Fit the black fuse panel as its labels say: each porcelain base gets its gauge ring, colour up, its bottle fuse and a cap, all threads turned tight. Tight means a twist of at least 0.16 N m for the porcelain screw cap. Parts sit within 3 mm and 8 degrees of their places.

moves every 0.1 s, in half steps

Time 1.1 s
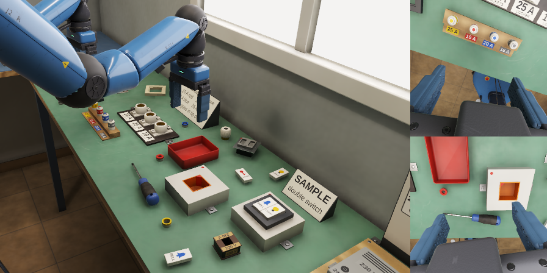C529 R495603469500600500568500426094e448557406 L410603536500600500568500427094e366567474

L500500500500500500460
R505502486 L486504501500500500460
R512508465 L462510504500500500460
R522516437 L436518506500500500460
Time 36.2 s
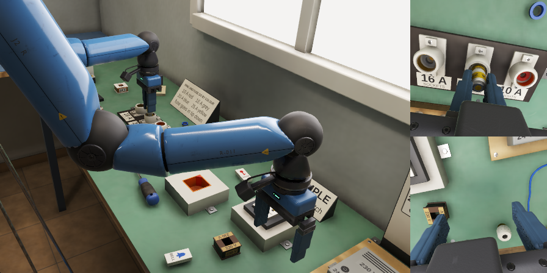C529 R542625382500600500553500415094e462571379 L460638543500600500553500415021e398570494

hold
L500500500
hold
L500502502
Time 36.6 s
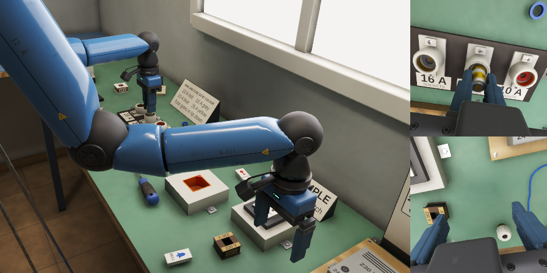C529 R542625382500600500553500415094e462571379 L460638544500600500553500415021e398570494

L500502504
hold
L500500500
hold
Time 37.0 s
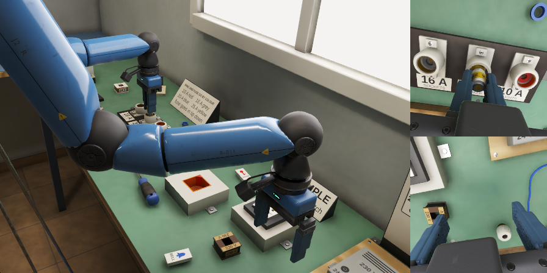C529 R542625382500600500553500415094e462571379 L460639544500600500553500415021e398570494

hold
hold
L498498498
L498498496
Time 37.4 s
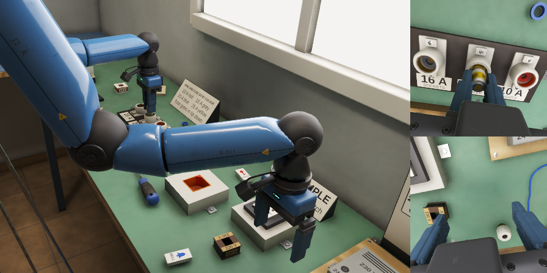C529 R542625382500600500553500415094e462571379 L460638544500600500553500415021e398570494

L500500496
L500502496
L500504498
L498506500
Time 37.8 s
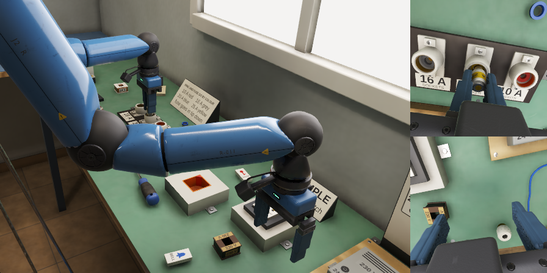C529 R542625382500600500553500415094e462571379 L460639543500600500553500415021e398570494

L498508500
L498508498
L500506498
L500504498
